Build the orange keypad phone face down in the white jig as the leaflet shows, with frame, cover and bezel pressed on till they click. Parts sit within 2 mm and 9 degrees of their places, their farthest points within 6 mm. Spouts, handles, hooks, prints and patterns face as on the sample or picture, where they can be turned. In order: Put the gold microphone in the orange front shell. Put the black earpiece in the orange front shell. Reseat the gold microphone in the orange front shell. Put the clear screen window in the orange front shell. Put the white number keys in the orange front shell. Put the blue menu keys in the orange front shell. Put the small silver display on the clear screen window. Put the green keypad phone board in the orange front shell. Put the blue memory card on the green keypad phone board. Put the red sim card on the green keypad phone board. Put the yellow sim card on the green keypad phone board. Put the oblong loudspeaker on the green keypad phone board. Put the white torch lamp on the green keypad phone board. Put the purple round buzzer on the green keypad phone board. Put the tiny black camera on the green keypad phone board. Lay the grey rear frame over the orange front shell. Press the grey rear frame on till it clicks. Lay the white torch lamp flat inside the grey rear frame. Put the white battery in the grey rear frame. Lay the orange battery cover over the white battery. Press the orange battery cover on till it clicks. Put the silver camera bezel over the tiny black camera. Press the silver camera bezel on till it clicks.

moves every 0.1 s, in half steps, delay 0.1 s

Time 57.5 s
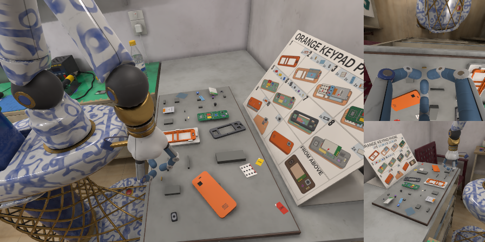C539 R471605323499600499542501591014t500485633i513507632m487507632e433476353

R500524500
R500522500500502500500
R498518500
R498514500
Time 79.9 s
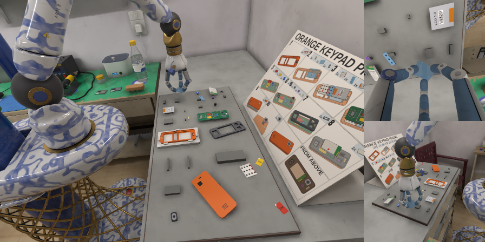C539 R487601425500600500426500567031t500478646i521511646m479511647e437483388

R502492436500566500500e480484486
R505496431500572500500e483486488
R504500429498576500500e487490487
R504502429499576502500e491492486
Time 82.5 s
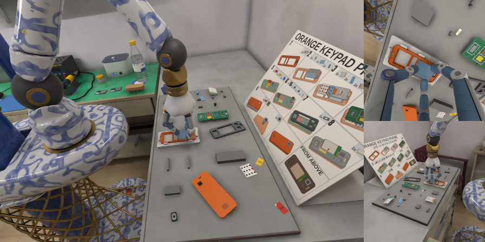C539 R489605360500600499600500504031t500478646i521511646m479511647e438481378

R502504500
hold
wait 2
Rt500499500i498500499m502500499
Rt500497500i501502500m499501499
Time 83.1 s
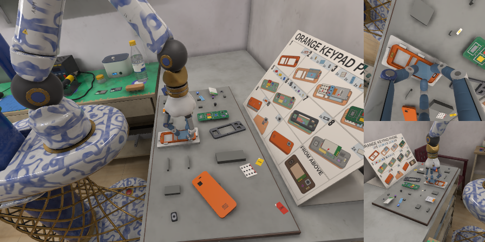C539 R490606360500600499600500504031t500478646i521511646m479511647e439481378

Rt500495500i503503500m497503500
Rt500495500i504503500
hold
hold
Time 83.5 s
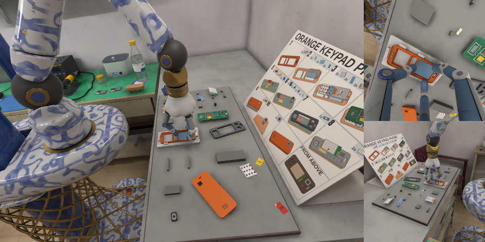C539 R490606360500600499600500504039t500472646i524514646m476514647e439481378

hold
R500498500
R500496500
R500494500
R498494500
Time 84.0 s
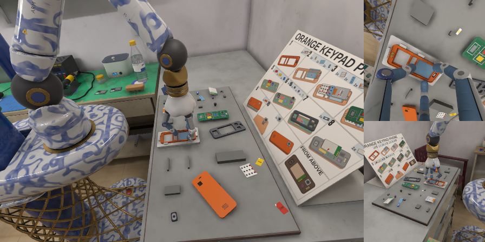C539 R490605360500600499600500504041t500472646i525514646m476514647e438481378

R498492500
R500494500
R502496500
hold
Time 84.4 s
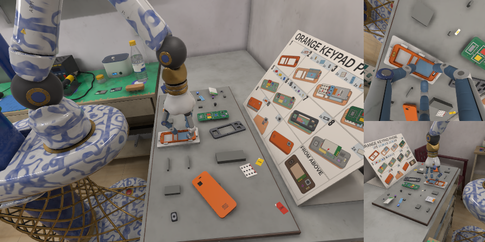C539 R490604360500600499600500504041t500472646i525514646m476514647e438480378

hold
hold
R503498495500504500500t500501500i499500500m501499500
R510496489500506500500t500509497i489493496m512493495
R522492480500512500500t500501500i499499500m502499500
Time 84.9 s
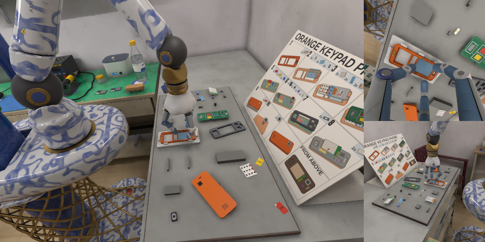C539 R490604360500600499600500502039t500472646i524514646m477514647e438481378

R534488471500518500500t500505499i493496498m507496498
R546488459500524500500t500515494i482490491m518489490
R556490448500530500500t500501500i498499500m502499500
R568498439500538500500t500494502i507504503m492505503
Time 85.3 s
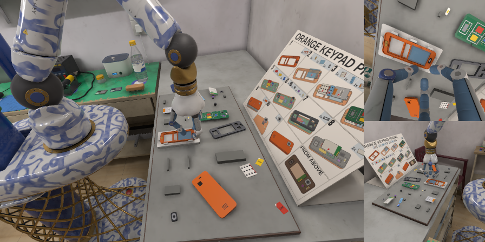C539 R499601352499600499599500487010t500484642i511506641m491505641e445484377

R576508431500542500500t500490504
R580516428500542498500i507504503
R576520429500542498500t500499501
R569520435500538498500
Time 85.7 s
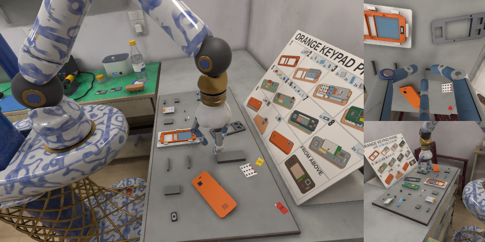C539 R515603337499600499590501457033t500475646i521512646m479512646e460496372

R563520442500534498500e552560478
R551516455500528498500
R539514466500522498500
R525512476500514498500
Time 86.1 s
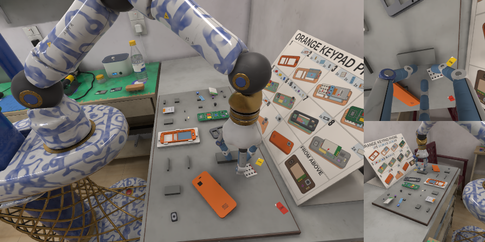C539 R528608326498600499577500436034t500475647i521512647m479513646e469508367

R513508487500508498500
R507504494
hold
hold
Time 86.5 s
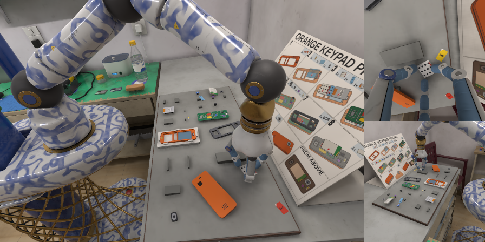C539 R530609323499600499574500432034t500475647i521512647m479513646e471510366

hold
R500500500
R502502500
R500504500
R500504500
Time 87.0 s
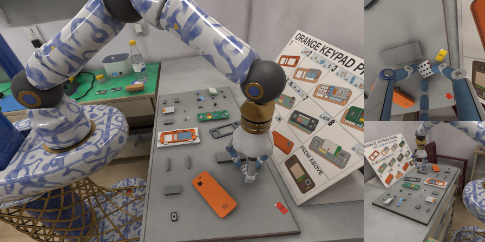C539 R531610323499600498574499432034t500475647i521512647m479513646e471511366

hold
hold
hold
Rt500505500i496498500m503498500
hold
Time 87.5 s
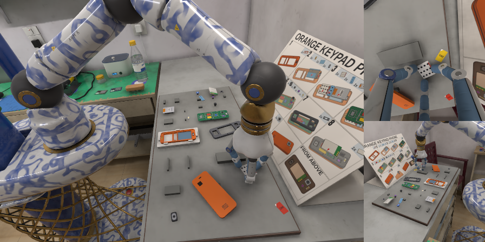C539 R531610323499600498574499432034t500475647i521512647m479513646e471511366

Rt500505500i496497500m503498500
Rt500503500i497498500m504498500
Rt500502499i497498499m502499499
hold
hold
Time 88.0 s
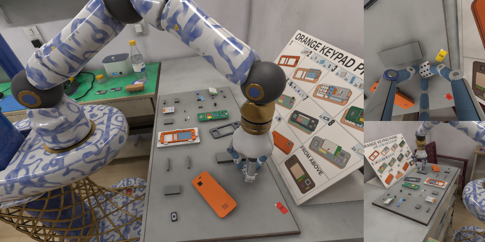C539 R531610323499600498574499432026t500480647i518511647m481511647e471511366

R500498500
R500494500498500500500
R500490500
R498486500
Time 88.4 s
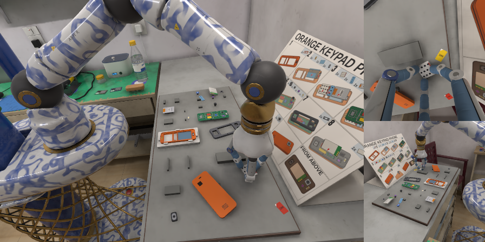C539 R531609323499600498574499432027t500480647i518511647m481511646e471510366

R498480500
R497476503
R493472506
R482470512500502500500
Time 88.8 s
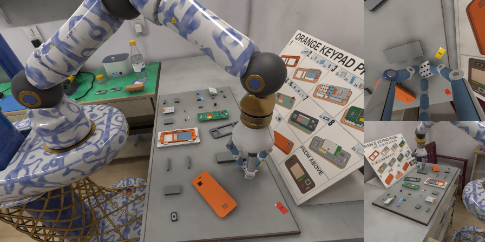C539 R530605323499600498574499432027t500480647i518511647m481511646e469507367

R470472519500504500500
R455478527500506500500
R441486538500508500500
R429492547500510502500
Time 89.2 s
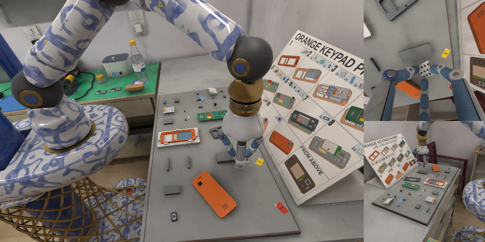C539 R522599328500600498571498430027t500480647i518511647m481511646e461498372

R418496552500510502500e446454539
R412500555500510502500e439454539
R411504558500512502500e438456533
R411508558500512502500e436460527
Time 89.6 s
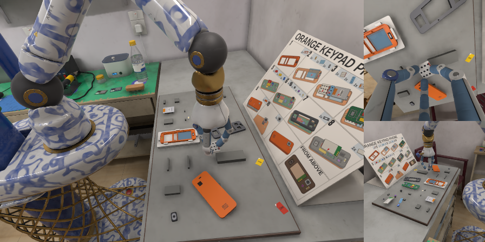C539 R504599340501600498565498424027t500480647i518511647m481511646e447487380

R411512558500512502500e435464521
R414514555500512502500e442470516
R423516549500510502500e450476514
R436516542500508502500
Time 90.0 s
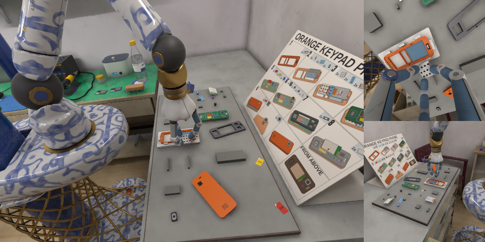C539 R485601352501600498558498419027t500480647i518511647m481511646e434480384

R450514532500506502500
R464512523500504502500
R479510515500504502500
R489508507
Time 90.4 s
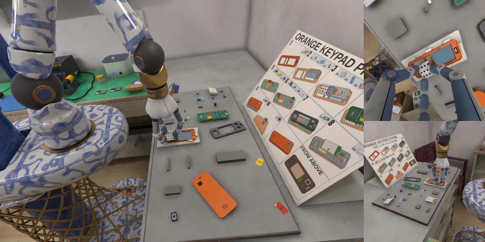C539 R475604359500600498555498416027t500480647i518511647m481511646e430478385

hold
R498500500
hold
hold
hold
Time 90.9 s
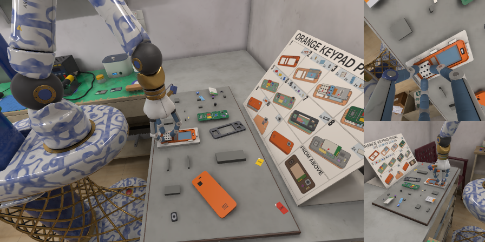C539 R474605359500600498554499416027t500480647i518511647m481511646e430478385

R500502500500500498500
R500504500
hold
hold
hold
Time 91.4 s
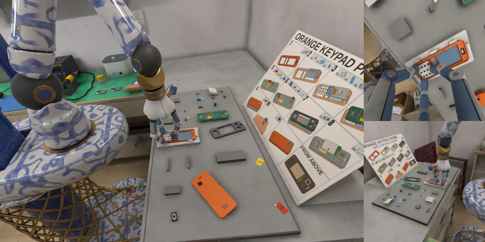C539 R474606359501600498554498416027t500480647i518511647m481511646e430478385

hold
hold
hold
R502500500
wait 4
Rt500499500i500500499m500499500
Rt500497500i502501499m498501500
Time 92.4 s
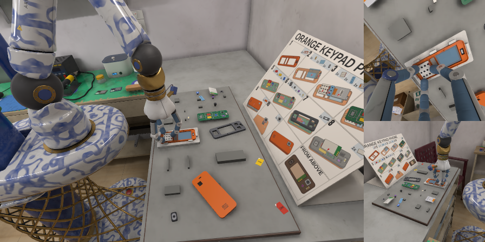C539 R474606359501600498554498416027t500479647i518511647m481511646e430479385

Rt500496500i503502500
hold
hold
Ri501500500
hold
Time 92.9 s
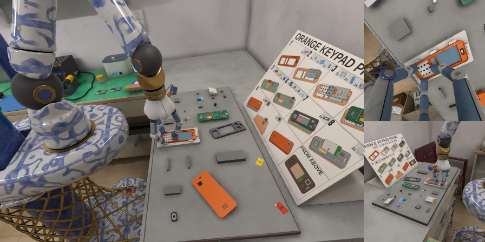C539 R474606359501600498554498416033t500475647i521512647m479512646e430479385

R500498500
R500496500
R500494500
R500492500
R500492500
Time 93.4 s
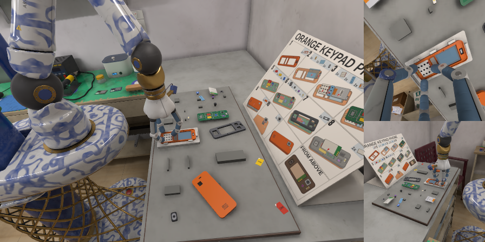C539 R474605359501600498554498416033t500475647i521512647m479512646e429478384

R500494500
hold
hold
hold
R503498505500496500500t500502499i497499499m502499499
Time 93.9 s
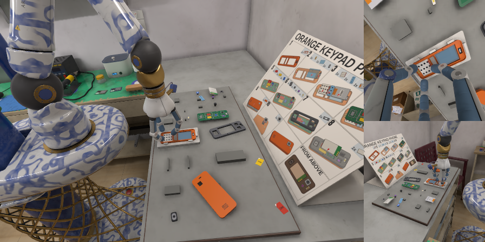C539 R474604359501600498554498416033t500475647i521512647m479512646e428478384

R507496513500494500500t500508497i490495496m509495496
R514492525500490502500t500503499i496498499m503498499
R522488540502484501500t500508497i490494495m509495496
R532484556502478500500t500496502i505502502m496503503
